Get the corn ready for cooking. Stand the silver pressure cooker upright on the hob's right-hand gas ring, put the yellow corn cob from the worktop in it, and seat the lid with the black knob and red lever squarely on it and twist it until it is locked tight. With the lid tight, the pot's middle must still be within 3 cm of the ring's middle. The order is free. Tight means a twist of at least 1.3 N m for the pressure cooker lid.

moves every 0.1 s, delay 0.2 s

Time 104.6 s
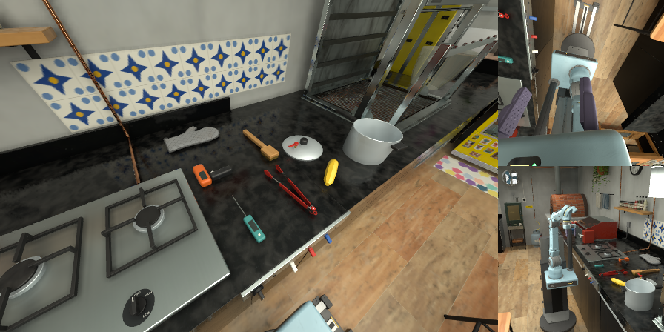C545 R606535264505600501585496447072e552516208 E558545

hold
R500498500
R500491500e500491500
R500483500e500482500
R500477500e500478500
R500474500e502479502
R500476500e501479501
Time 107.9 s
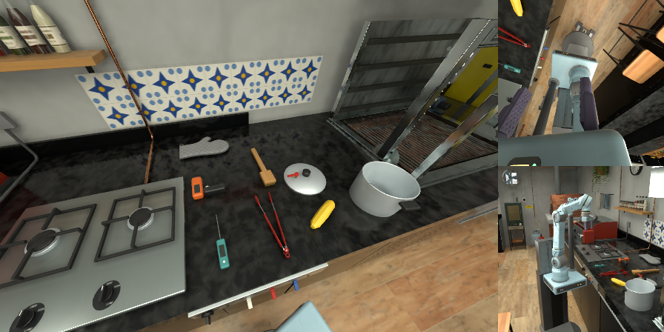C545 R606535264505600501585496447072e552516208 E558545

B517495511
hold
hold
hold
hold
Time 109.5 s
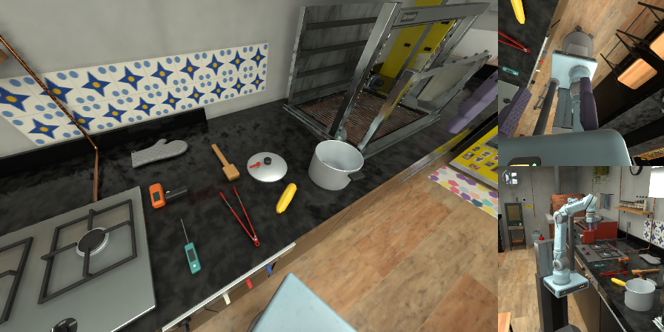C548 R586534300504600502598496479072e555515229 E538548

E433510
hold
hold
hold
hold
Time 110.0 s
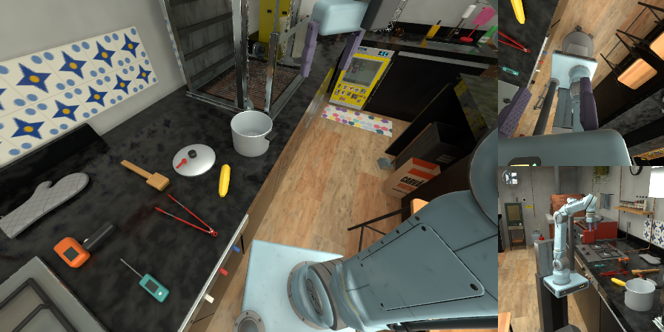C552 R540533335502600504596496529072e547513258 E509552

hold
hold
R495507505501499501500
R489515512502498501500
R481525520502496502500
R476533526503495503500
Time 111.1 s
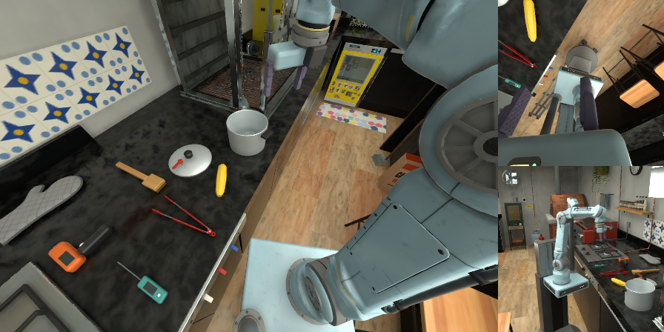C552 R524552351496599511592499539072e544514265 E508552

R474536528505494503500
R473537529505494503500
R472537529505494504497
R472537529505494504500
R473537529505494503492
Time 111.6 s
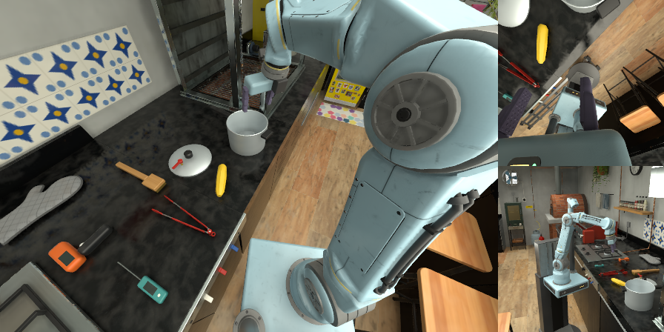C552 R510573367489598518587501549072e540517278 E508552

R473537529505495503500
R473537529504495503492
R473537529504495502500
R473536529505495502491
R473536528505495502500
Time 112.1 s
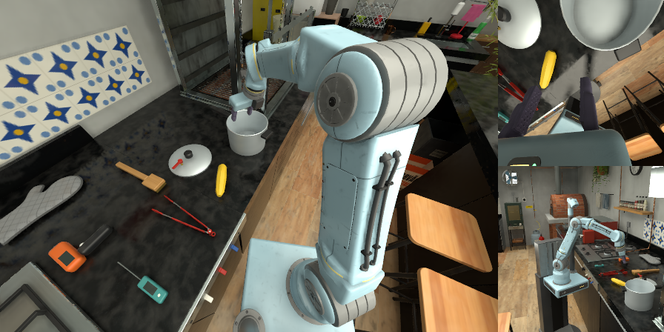C552 R495593382481595524582502557055e533524294 E508552

R475535528505495502495
R479528523504496502500
R485519515503497502500
R493509507
R498503503
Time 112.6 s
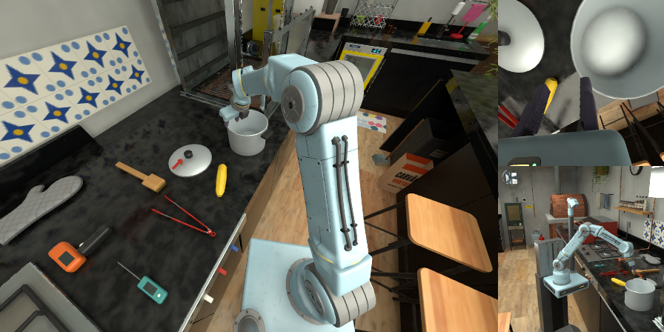C552 R483609395476593529578500562044e526534309 E508552

R500500501501500500500
hold
hold
R498507503
R495515506
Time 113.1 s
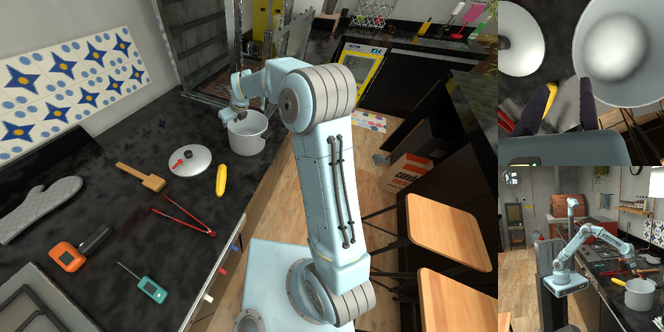C552 R481612397475592531577500563044e525536311 E508552

R492522509
R492526509500500501494
R493526506
R495524502501500500492
R496522499
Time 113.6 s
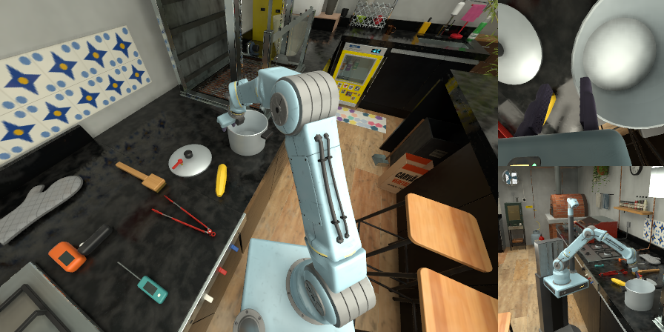C552 R478622400475592530577501563038e523541316 E508552

R498523498500500500495
R499522498
R498518498
R498509499
hold
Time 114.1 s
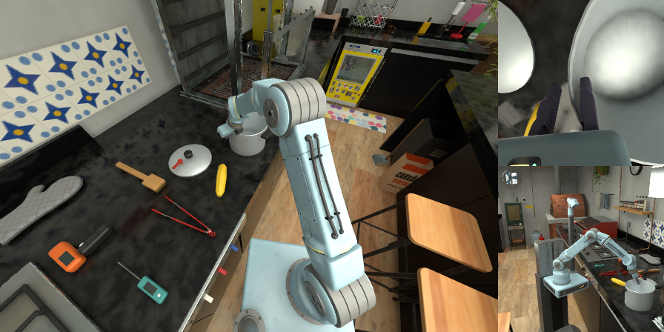C552 R477633400475592531577500563027e520545320 E508552

hold
R499501499500499500473
hold
hold
hold
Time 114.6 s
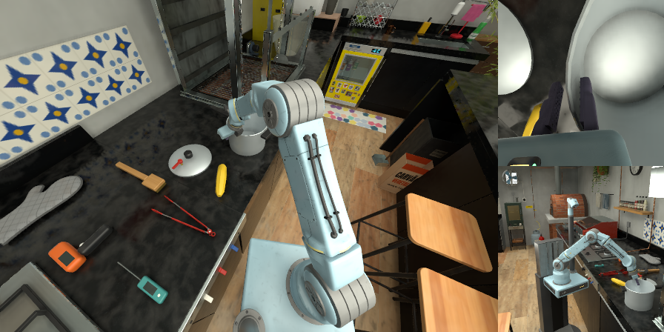C552 R476636400475592531577500564020e520546321 E508552

hold
hold
hold
hold
hold
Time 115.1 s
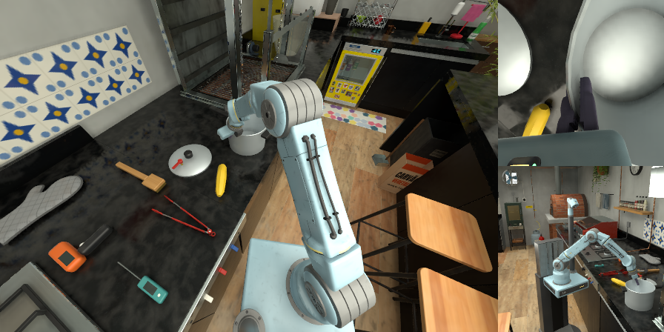C552 R476636400476591532578498563004e519546320 E508552

R498494500501494498500
R498487500504491495500
R500477500506490494500e503490491
R502467499508492494500
R502456495507494496500
R501453491505495498500
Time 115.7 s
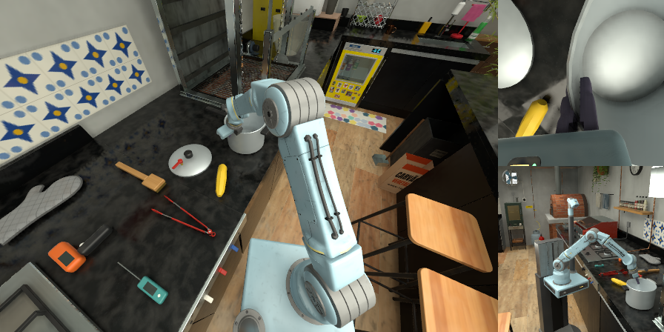C552 R476632399476592531571495570004e520545319 E508552

R503455486504493499500
R505463483503490499500
R504472482503490498500
R503480483504491498500
R502487489504494499500
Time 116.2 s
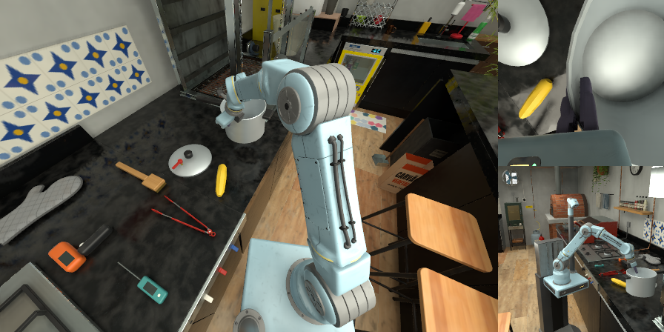C552 R477611393473591530560491580004e526535310 E508552

hold
hold
hold
R500496500505500499500
hold
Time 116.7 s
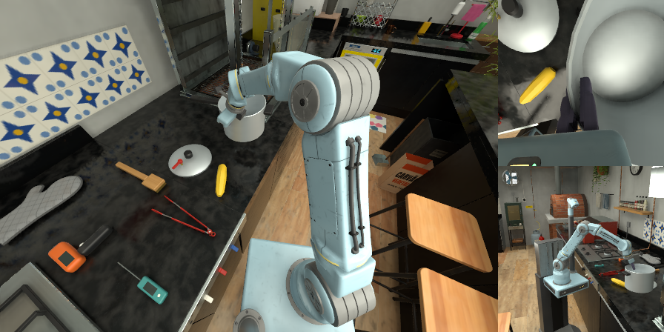C552 R478607388471591528553491585004e529532306 E508552

R501497500505500498500 B499500502
B496501508
B493503517
B489504527
B486505536
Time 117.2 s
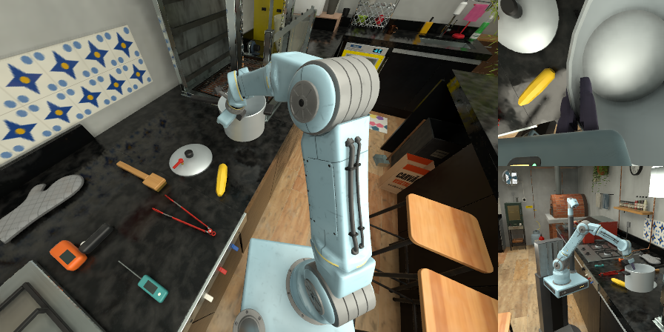C552 R478607389472591530553488584004e528531305 E508552

B483507544
B480509551
B476511559
B474514565
R500495499504500498500 B473517570
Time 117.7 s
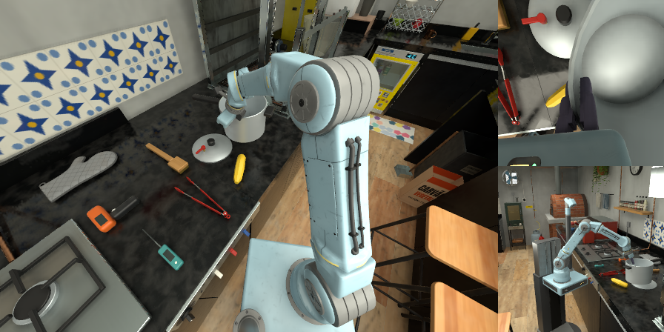C552 R477607389472591530553488584005e528531305 E508552

B471519575
R501496498 B470521578
B471525581
B473527581
B473528582
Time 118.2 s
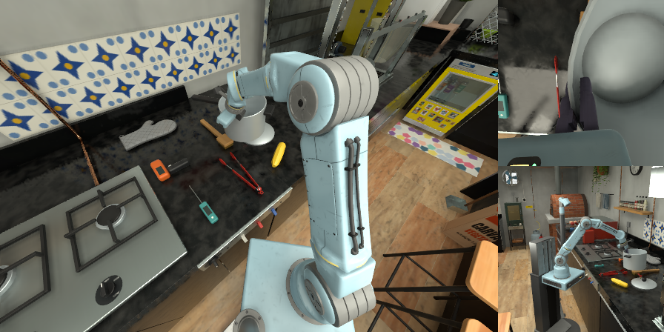C552 R477607389472591531553488584004e528531305 E508552

B475529581
B479529577
R503497502503500498500 B482529575
B485528570
B487527566
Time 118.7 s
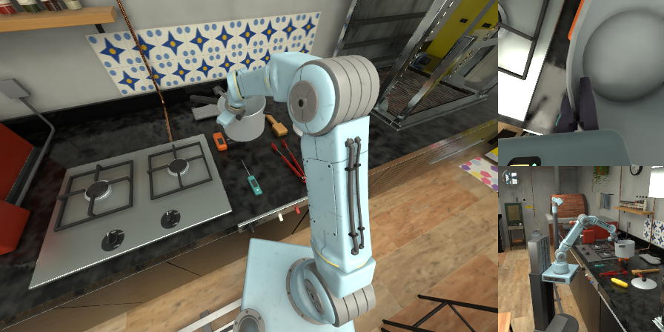C552 R477607389472591531552488584004e524531304 E508552

B490525561
R501496500503500499500 B492522553
B494518545
B496515537
R502496500 B497511529
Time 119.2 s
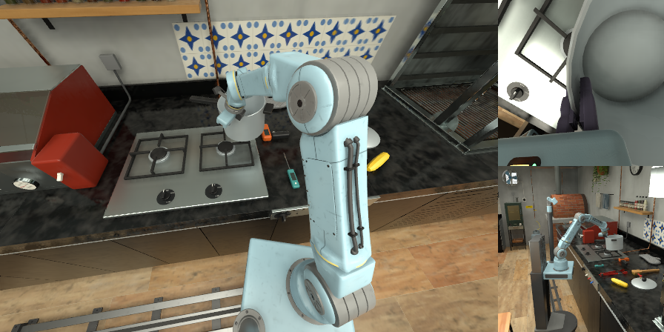C552 R477607389473591530552488585004e528531306 E508552

B498508520
B500504510
R502496501503501499500
hold
hold
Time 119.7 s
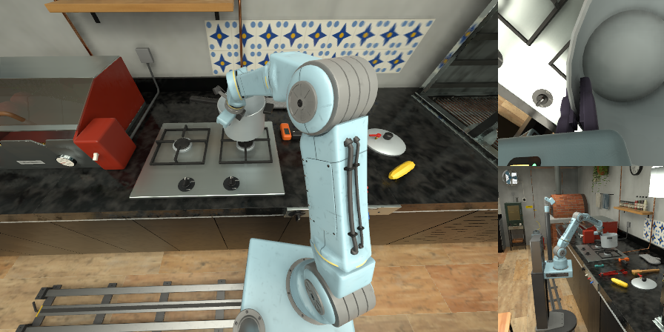C552 R478607389473591530552488585004e528531306 E508552

hold
R501497500505499500500
hold
hold
hold
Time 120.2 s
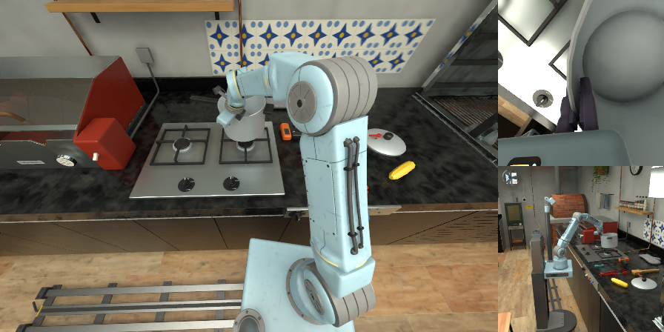C552 R477607389472591530552488584004e528531306 E508552

R500496500
hold
R501500496
R502505491
R503509488
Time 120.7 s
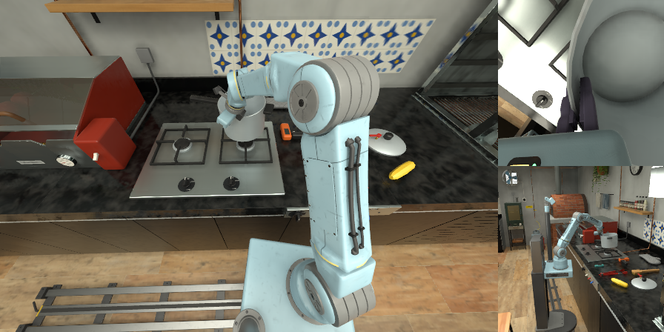C552 R477607389472591531552488584004e528531305 E508552

R503509491
R502510494
R501510497
R501510500502500499500
R503509502499499501500
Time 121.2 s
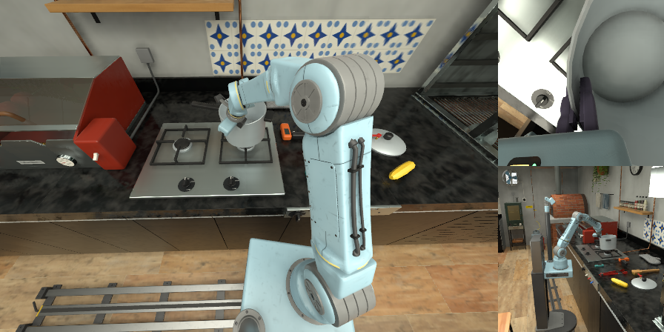C552 R478613384472591531552488584004e528530304 E508552

R505509503498499502500
R505509503498499503500
R503504502499499502500
R502500501
hold
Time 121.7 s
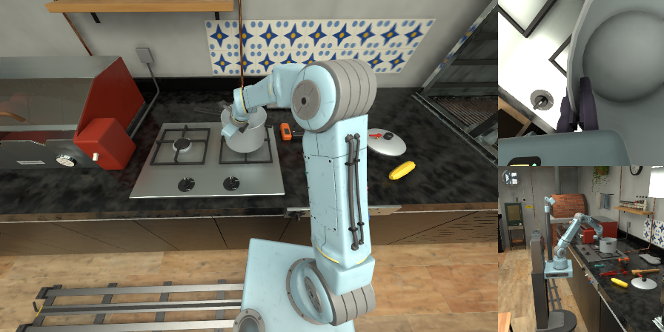C552 R479620385467591524551496586004e531534310 E508552

hold
R500501500499500500526
hold
hold
hold
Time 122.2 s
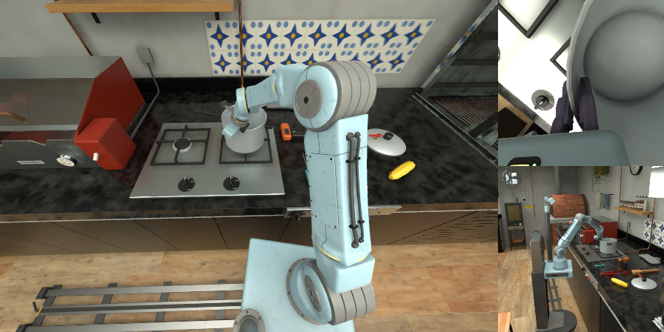C552 R479621386465591522551499586014e532534312 E508552

hold
hold
R500495500
R501485501
R503471502
R507458503
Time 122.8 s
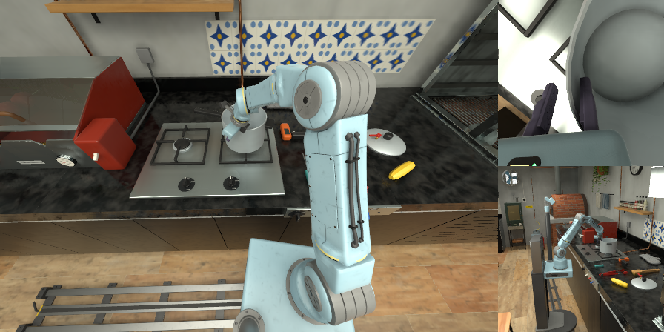C552 R480621386466591522551498586032e532534311 E508552

R522461501499505500503
R545477496497513500500
R560492492496519500506
R566496490497520500500
R566498489497519501500e522487478
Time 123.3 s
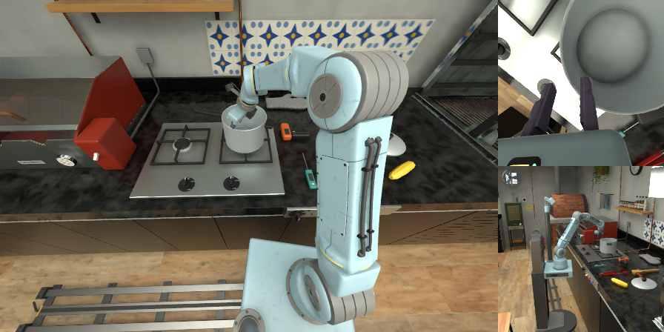C552 R487604386467592523556499583034e536528303 E508552

R566499489497519501500e521490481
R567498490497520500505e517491482
R566498489497520500500
R565500489496520500503
R568501490496521500500
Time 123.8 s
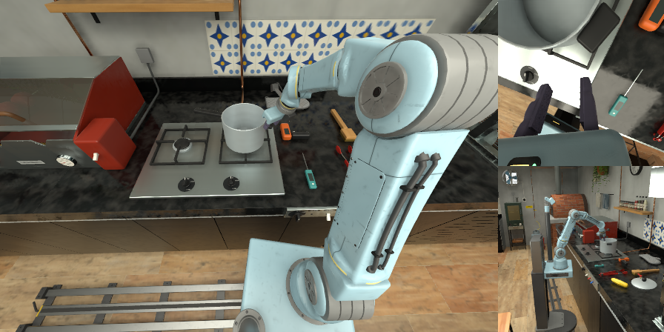C552 R526602380477593529584504554043e547521291 E508552

R567502489497521500503
R567504489497521500500
R566507489497521500500
R565509490497521500500
R564510489499519500505
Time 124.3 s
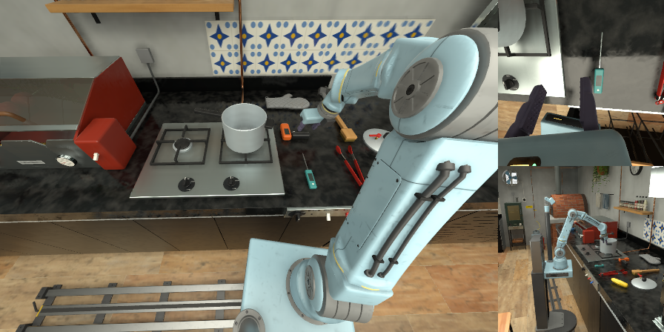C552 R562603374488595530598507518049e553520287 E508552

R564512490501518500500
R566516489502519501503
R563518490502519501500e525509510
R563520490502519501503
R562522490502519501500
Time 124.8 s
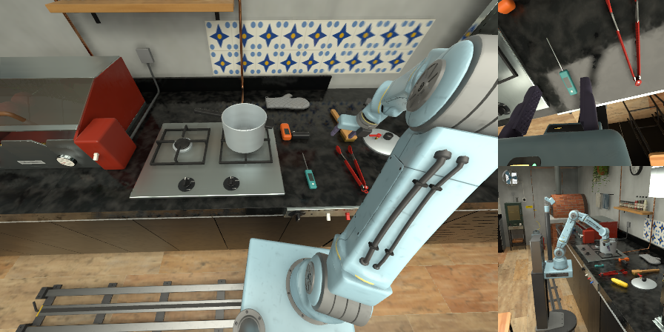C552 R598610368498595531598509481057e562522290 E508552

R562524491502519500500
R561524490502520500500
R561523490502519501505
R561524490502519501500
R558523491503518501500e534523512
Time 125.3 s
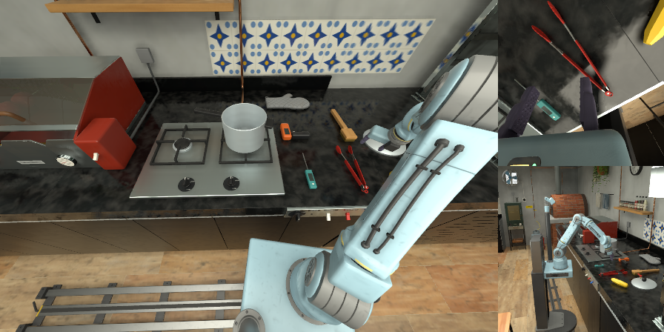C552 R631622363508594533584512447060e577530298 E508552

R553521492504517500500e533522507
R550519492504516501500
R550519493504515501500
R543517494504513500500
R533513495503510500500
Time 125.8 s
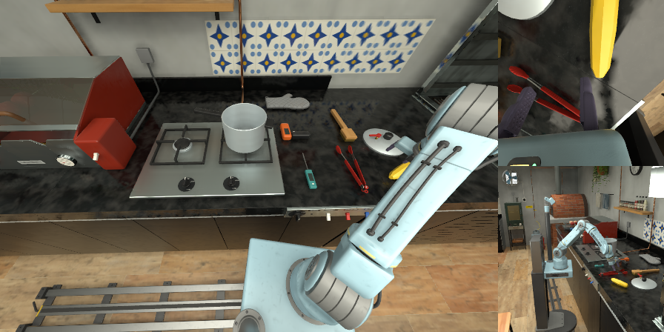C552 R662634357516593534561517423065e595542304 E508552

R519507498502506500500
R508503500
hold
hold
hold
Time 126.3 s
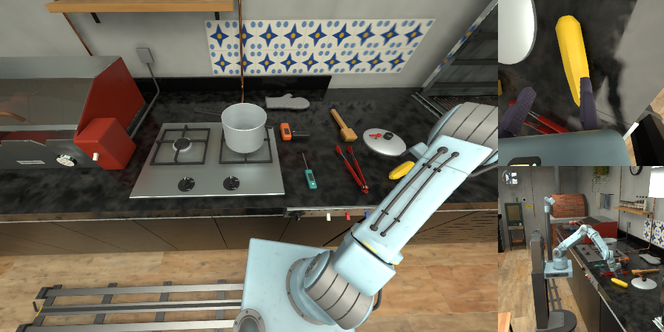C552 R677640355521591535548522415065e604551306 E508552

R499508498
R499516495500501500500
R499523495
R500525498500500500494
R501525502500500500500
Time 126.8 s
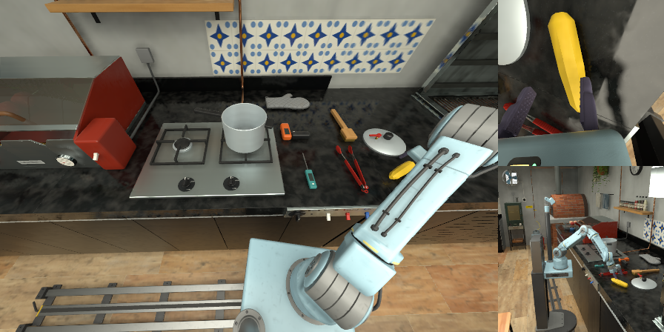C552 R677643354521591535548521415065e605551306 E508552

R501522505500500500493
R501518506
R502515505
R502509503
hold
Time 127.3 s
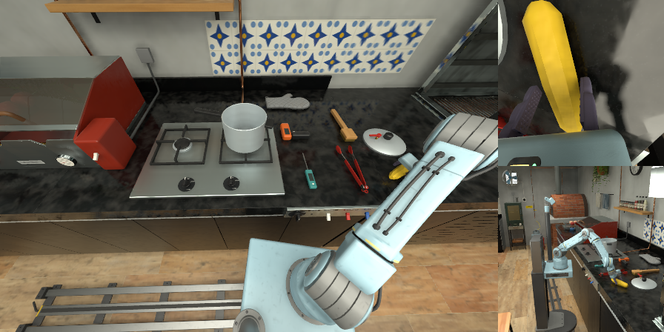C552 R677655355521591535548521415056e609558308 E508552

hold
R500499500500500500474
hold
hold
hold
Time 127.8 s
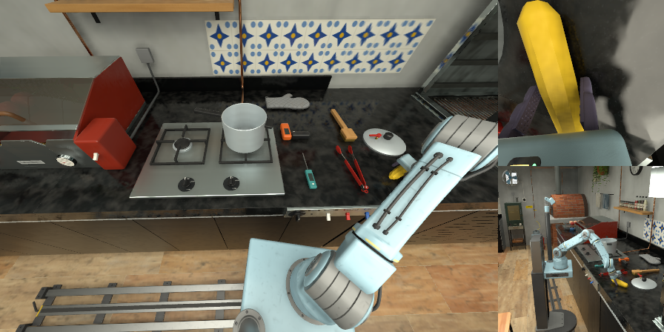C552 R678658356522591535548521415052e610560309 E508552

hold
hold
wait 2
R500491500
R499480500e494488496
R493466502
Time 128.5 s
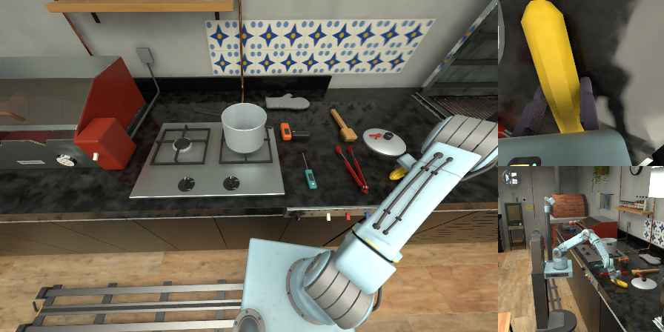C552 R678658356521591535548522415043e610560309 E508552

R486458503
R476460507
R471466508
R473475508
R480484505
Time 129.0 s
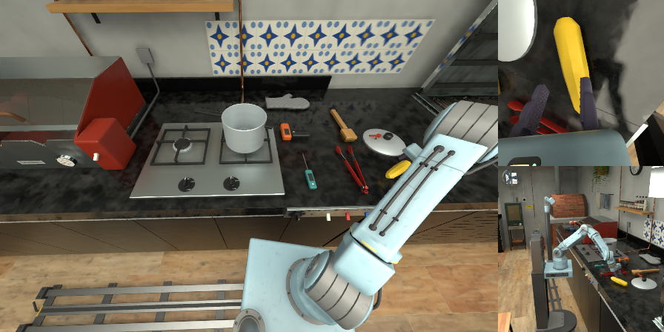C552 R672641358522591535548521415045e601549308 E508552

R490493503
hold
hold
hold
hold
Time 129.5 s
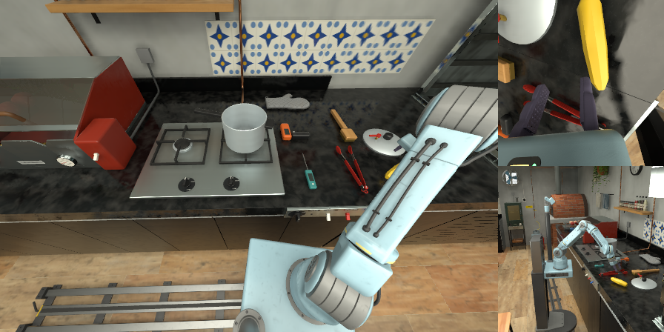C552 R663633360522591535548521415045e592543308 E508552

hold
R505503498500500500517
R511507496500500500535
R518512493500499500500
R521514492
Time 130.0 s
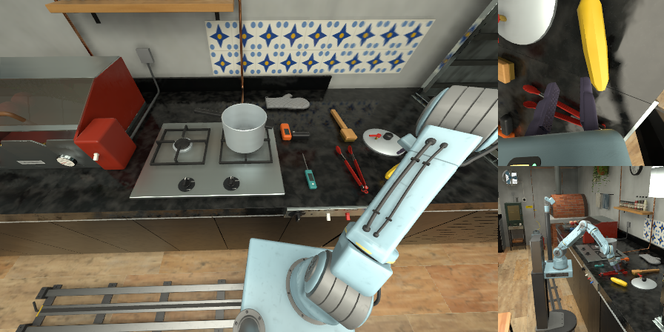C552 R664633360522591535548521415033e593543308 E508552

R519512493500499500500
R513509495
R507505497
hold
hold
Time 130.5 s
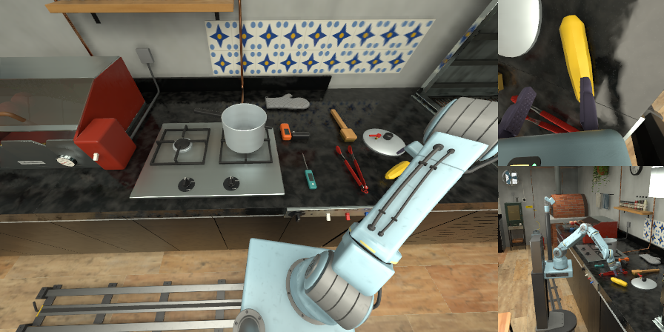C552 R673640356521591535549521415065e601549307 E508552

hold
R499508498
R499517496500501501500
R500524496
R501526498501501500494e513510498
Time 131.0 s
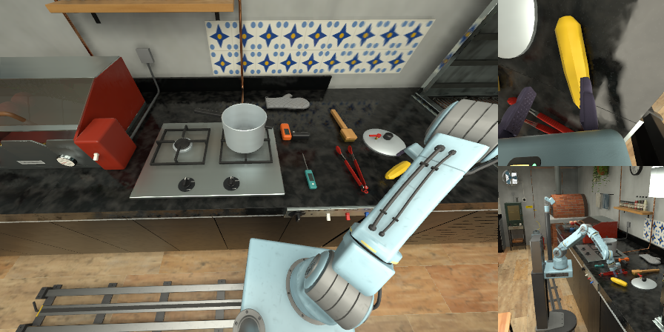C552 R674642355521591535549521415065e602550307 E508552

R500526502e513512500
R501523504500500500491e510513503
R501519506
R502516506
R501509503
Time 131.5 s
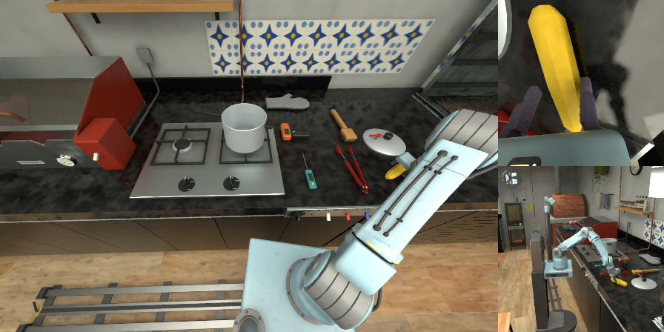C552 R674655356521591535548522415056e608555308 E508552

hold
hold
R500500500500500500474
hold
hold
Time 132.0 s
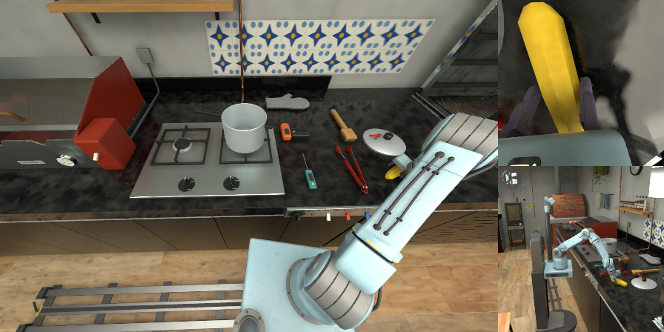C552 R674658357521591535548522415056e609558309 E508552

hold
hold
hold
hold
hold
R501491500
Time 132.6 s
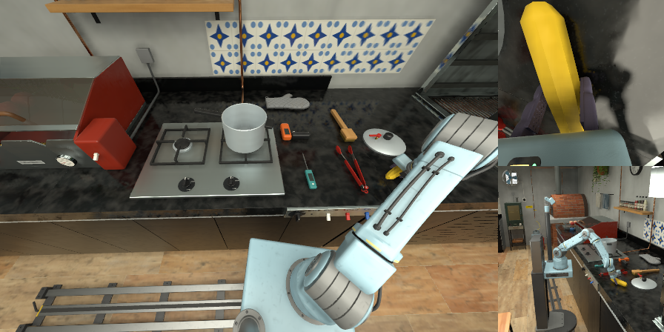C552 R674658357521591535548522415043e609558309 E508552

R499480500
R493465502
R486457504
R477458506
R470465508
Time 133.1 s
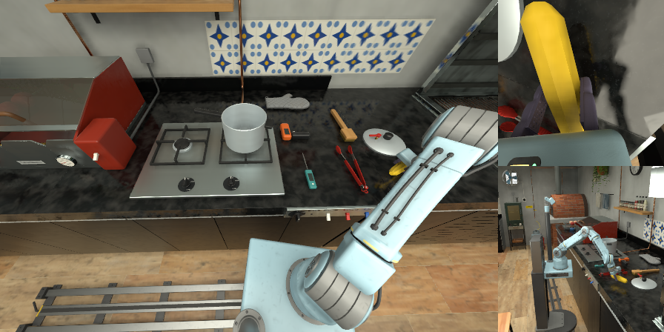C552 R672648357521591535548522415043e605554309 E508552

R473475508
R481484505
R490492502
R496497501
hold
